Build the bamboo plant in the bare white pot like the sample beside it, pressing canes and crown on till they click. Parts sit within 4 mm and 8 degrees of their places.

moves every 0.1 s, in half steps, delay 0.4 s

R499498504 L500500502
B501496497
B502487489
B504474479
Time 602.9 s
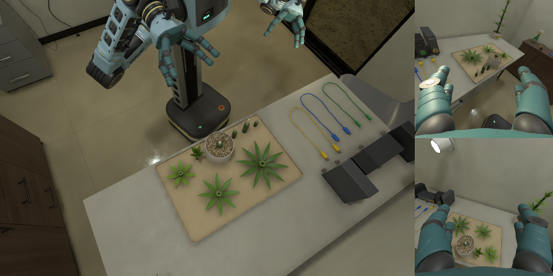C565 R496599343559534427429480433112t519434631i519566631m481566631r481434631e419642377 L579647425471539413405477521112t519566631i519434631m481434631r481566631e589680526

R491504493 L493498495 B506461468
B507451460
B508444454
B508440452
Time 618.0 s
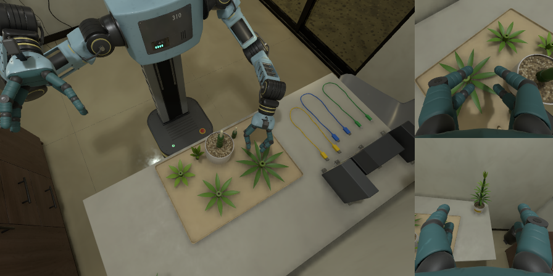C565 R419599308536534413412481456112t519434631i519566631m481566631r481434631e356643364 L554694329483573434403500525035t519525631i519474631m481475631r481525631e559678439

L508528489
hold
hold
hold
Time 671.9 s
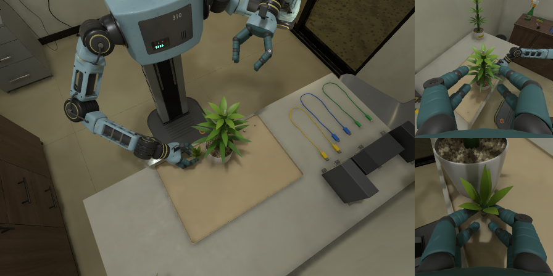C565 R490717327575566508511500401013t519486631i519515631m481514631r481486631e384679363 L534619367464558427411500545050t519533631i519467631m481467631r481532631e582643451

R479444495m500495500r500505500
R450436486500502500500t500507498i500489496m500491496r500509496
R424430478t500520490i500469483m500472481r500528481
R413416477500504500500t500531481i500456467m500460464r500540464
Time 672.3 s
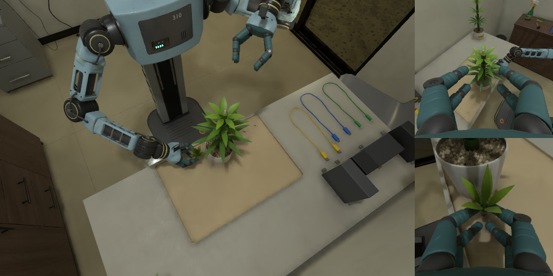C565 R490716327574566508511500401013t519486631i519516632m481509631r481491631e384678362 L534619367464558427411500545050t519533631i519467631m481467631r481532631e582643451

R418402481500504498500t500532478i500455462m500458459r500542459
R439386491500506498500
R460376498500506500500
R481368505i500455461
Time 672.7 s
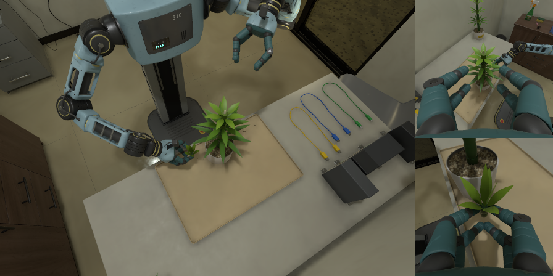C565 R481704324575566507510500400008t519488630i519513630m481505630r481495630e375671362 L534619367463558427411500545050t519533631i519467631m481467631r481532631e582643451

R497366510500504500500
R510366514500506500500
R522368517500506498500
R531368521500506498500
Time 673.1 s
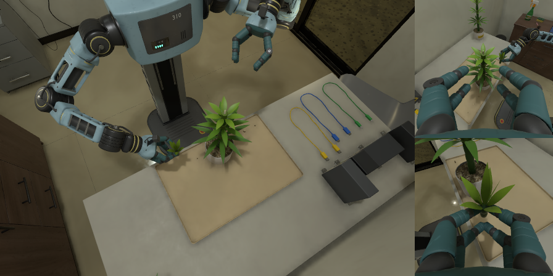C565 R472687322575566505506500400007t519489629i519512630m481505630r481496630e367662361 L533619367463558427411500545050t519533631i519467631m481467631r481532631e582643451

R539372522500506498500e566490439
R549376524500506500500
R559382525500506500500
R573388525500506498500
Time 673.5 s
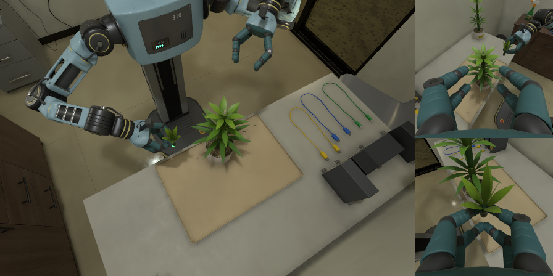C565 R473661324575566502502500400007t519489629i519512630m481505630r481496630e370654353 L534619367464558427411500545050t519533631i519467631m481467631r481532631e582643451

R585396527500506498500
R597412527498506498500
R607426527
R613450525498504498500
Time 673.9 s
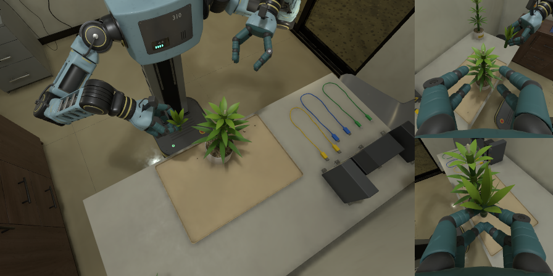C565 R482641328575567499499500400007t519489629i519512630m481505630r481496630e385651342 L534619366464558427411500545050t519533631i519467631m481467631r481532631e582643451

R610468523498504498500
R586494517
R557510511
R527518506
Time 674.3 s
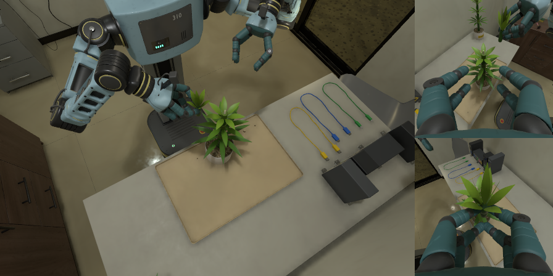C565 R496627331574567497496500400007t519489629i519512630m481505630r481496630e401644335 L534619367464558427410500545050t519533631i519467631m481467631r481532631e582643451

R508516501
R500512502
R498508500
hold
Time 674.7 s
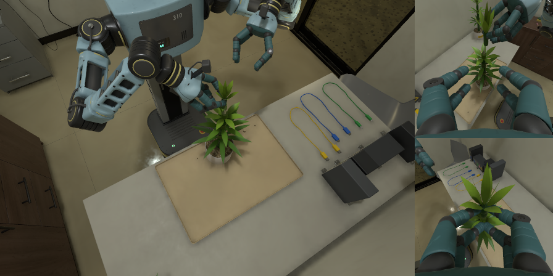C565 R513624335574567495494500400007t519489629i519512630m481505630r481496630e416640333 L534619367464558427411500545050t519533631i519467631m481467631r481532631e582643451

hold
hold
hold
hold
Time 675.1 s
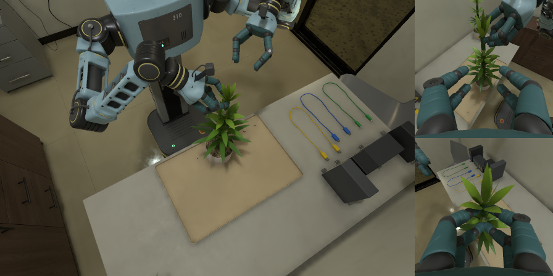C565 R514627335575566495494500400007t519489629i519512630m481505630r481496630e416641334 L534619367464558427411500545050t519533631i519467631m481467631r481532631e582643451

R495500503
hold
hold
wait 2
R495502503496500497500
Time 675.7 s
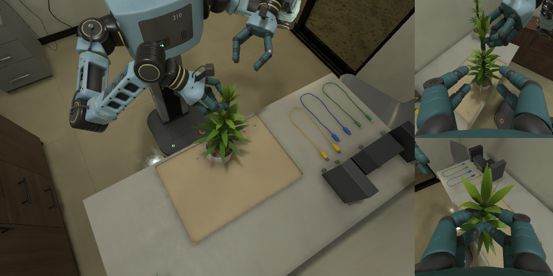C565 R514627335575566495494500400007t519489629i519512630m481505630r481496630e416642334 L534619367463558427411500545050t519533631i519467631m481467631r481532631e582643451

R495504505492500497500t500530480i500455460
R493508505
R495510503
R498512502
R498512500
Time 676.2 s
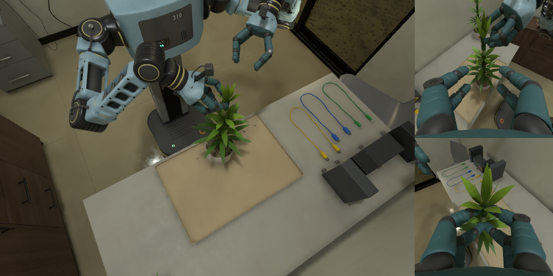C565 R514628335575565495494499400007t519489629i519512630m481505630r481496630e415642334 L534619367463558427411500545050t519533631i519467631m481467631r481532631e582643451

R498512500
R498510502
R498510502
R498510502
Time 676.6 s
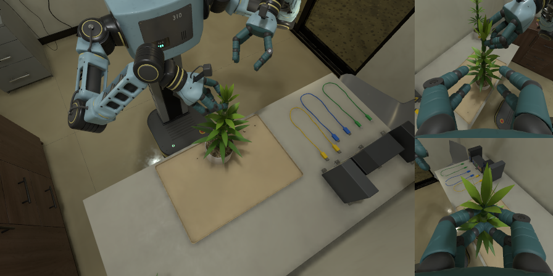C565 R513629335576565493494496400007t519489629i519512630m481505630r481496630e414643334 L534619367463558427411500545050t519533631i519467631m481467631r481532631e582643451

R498512502
R498512502
hold
hold
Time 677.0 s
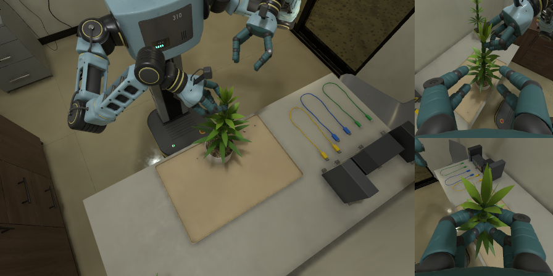C565 R513631335576565493494496400007t519489629i519512630m481505630r481496630e413644334 L534619367463558427411500545050t519533631i519467631m481467631r481532631e582643451

hold
hold
R500508502
R502514502
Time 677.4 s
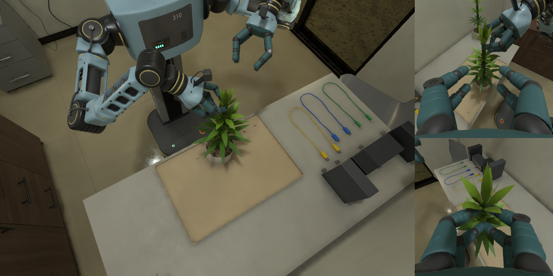C565 R513633335576565493494496400007t519489629i519512630m481505630r481496630e412645334 L534619367464558427411500545050t519533631i519467631m481467631r481532631e582643451

R502522500
R504526501
R504526499
R504522499t499530480i500455462
R500512498
R498504500
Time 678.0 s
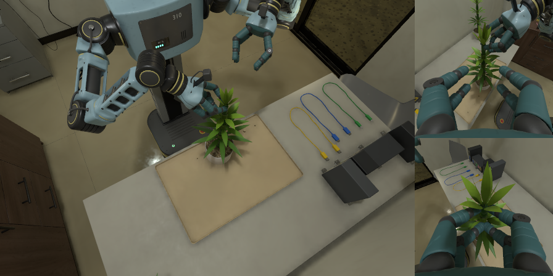C565 R513633335577564493494496400007t519489629i519512630m481505630r481496630e412646334 L534619367464558427411500545050t519533631i519467631m481467631r481532631e582643451

R498502500e510500500 L500500498
hold
hold
hold
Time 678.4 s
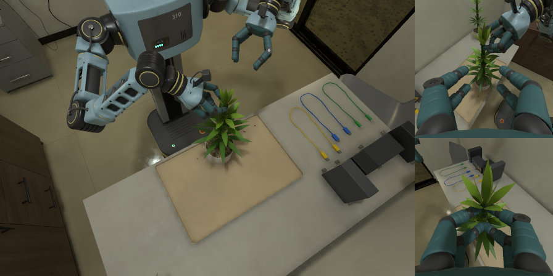C565 R513634335577563493494496400006t519490629i519512630m481505630r481496630e411647335 L533619367464558427411500545050t519533631i519467631m481467631r481532631e582643451

hold
R498500500
R498496502
R498494502
